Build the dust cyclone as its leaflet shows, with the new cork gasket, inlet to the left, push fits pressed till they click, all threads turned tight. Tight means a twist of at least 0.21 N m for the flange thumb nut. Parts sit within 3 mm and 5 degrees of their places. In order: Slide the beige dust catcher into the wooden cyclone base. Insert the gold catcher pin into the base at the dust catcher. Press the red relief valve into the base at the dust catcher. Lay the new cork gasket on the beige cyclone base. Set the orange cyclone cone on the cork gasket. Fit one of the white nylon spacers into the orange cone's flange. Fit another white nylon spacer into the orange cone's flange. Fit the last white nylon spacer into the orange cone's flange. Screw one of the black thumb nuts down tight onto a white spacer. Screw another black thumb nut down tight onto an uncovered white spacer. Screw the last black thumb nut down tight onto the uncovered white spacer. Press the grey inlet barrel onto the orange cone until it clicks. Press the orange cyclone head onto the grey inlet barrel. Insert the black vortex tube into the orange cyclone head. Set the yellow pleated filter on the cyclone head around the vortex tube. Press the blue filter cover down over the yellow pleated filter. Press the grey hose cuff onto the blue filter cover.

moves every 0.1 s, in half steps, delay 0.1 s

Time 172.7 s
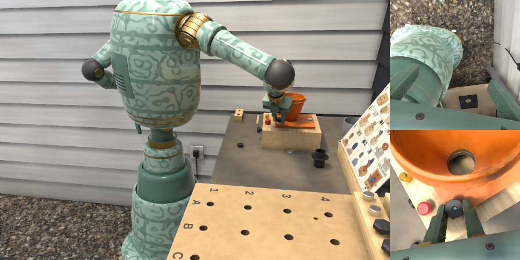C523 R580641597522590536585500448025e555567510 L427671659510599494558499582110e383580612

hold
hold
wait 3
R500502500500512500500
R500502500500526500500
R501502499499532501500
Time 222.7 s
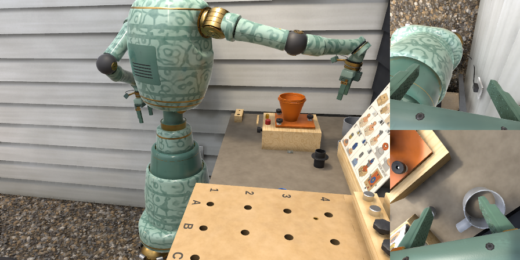C523 R653615612490599509567500574073e588554590 L421671698511599497533499594110e391580641

R530382502488536487500
R527396502490532490500
R524422502490526493500
R520452503492518497500
R511478503496510498500
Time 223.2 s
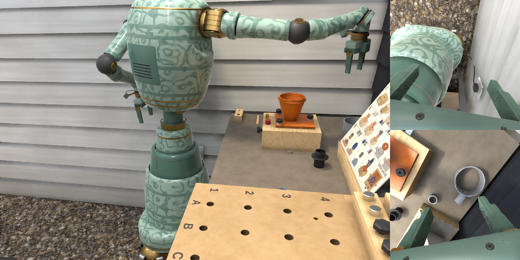C523 R659592612499600502584499555073e590546592 L421671697511599497533499594110e391580641

hold
R499498499499500499500
R499500499
hold
hold
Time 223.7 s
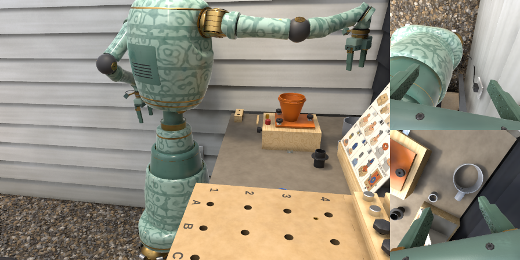C523 R660591612500600500585500552073e591545594 L421671697511599497533499594110e391580641

R500506500 L500506500
R500516500e501518499 L499516499e513516496
R500530500e503536497 L499528499e517526495
R501540501e503546497 L500536500e517534498
R501548501e503548497 L500544500e516538502
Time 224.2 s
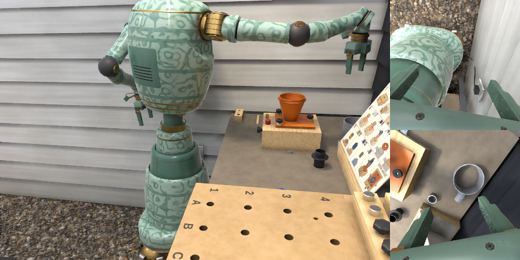C523 R660597613500600500585500552073e591551594 L420676697511599497533499594110e394585640

R500552500e503550494 L499552499499500501500e515540505
R499544499e503544494 L499544499e511536503
R499536499e503536494 L500534500e508530500
R499534499499500501500e504536496 L500532500e508526500
R500538500e504538496 L500538500e508530503
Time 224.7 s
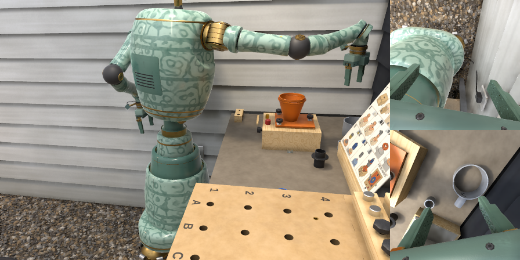C523 R660608613500600500585500553073e592561592 L420687697511599496533500594110e396593641

R499542501e504542493 L500542500e508532503
R499540501e503542492 L500540500e508530503
R500540500e503542492 L499540501e507530504
R500540500e503542492 L499542501e507532504
R500546500e503544492 L500546500e508534506
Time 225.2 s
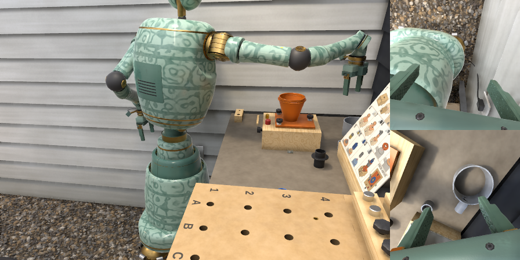C523 R660619613500600500585500553073e593572590 L420698697511599496533500594110e398601642

R499544499e503544492 L500544500e510532505
R499542499e502542493 L500542500e508530506
R500534500e502534493 L500536500e507526504
R500538500e502536493 L500540500e507528507
R499540499e500538492 L500542500e507530507
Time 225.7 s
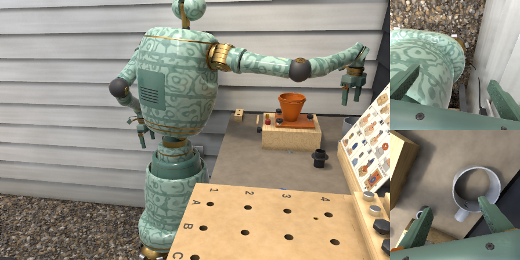C523 R661630613500600500585500553073e593583588 L420709697511599496533500594110e401609643

R499538499e500534492 L500540500e507528507
R499530499e500532492 L500534500501500499500e508524506
R499522501503500500500e502530493 L501526501e507518504
R499510499e500516494 L501512501
hold
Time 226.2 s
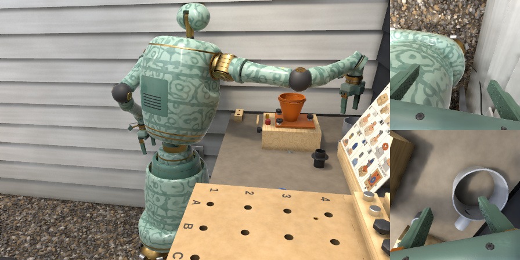C523 R660639613500600501585500553073e594592586 L421718697511599497533499594110e403616645

hold
hold
hold
R500496500
R504468502
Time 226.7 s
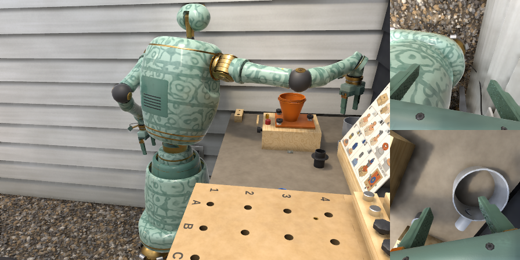C523 R660638612500600501585500553073e594592586 L421718697511599497533499594110e403616645

R510438502499500499500
R514408503
R521396505
R539432510
R552490514e528482586
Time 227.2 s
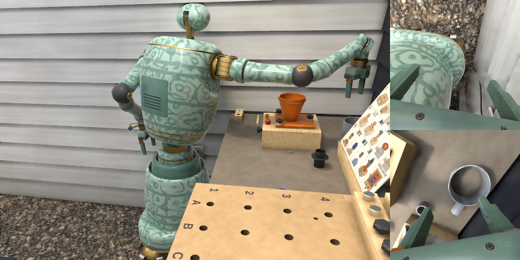C523 R666618614500600501585499552073e600589599 L421718697511599497533499594110e403616645

R542556515
R525600509
R518616502
R516608502
R510580502
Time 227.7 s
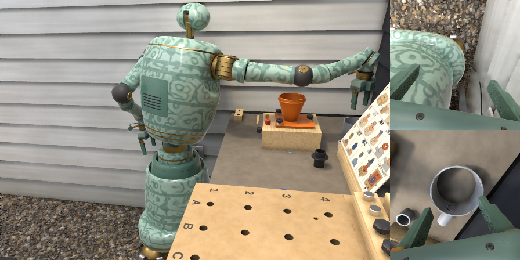C523 R673641616499600500585500552073e602595607 L421718697511599497533499594110e403617645

R503552500
R501530499
R501516499
hold
hold
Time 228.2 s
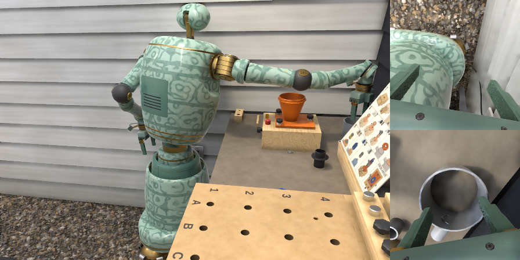C523 R674649616500600500585500553073e602598608 L421718697511599497533499594110e403617645

R499500499
hold
hold
R500512500
R499526499500502500500
